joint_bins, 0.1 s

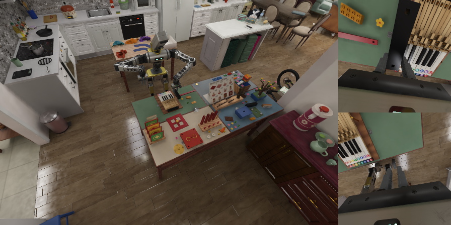R joints 106 69 -90 123 103 -99 55, 350 -270 282, 0 0 -100, 0 -100 0, 15. L joints 93 30 -108 99 90 -74 73, 437 104 128, 0 0 -100, 7 -100 0, 36. Torso joints 455. Base. Camera 1618 -468 1407, -55 23 -80, 36 93 3

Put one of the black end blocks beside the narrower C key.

128 128 128 128 128 128 128 36 127 127 128 128 127 129 128 0 128 128 128 128
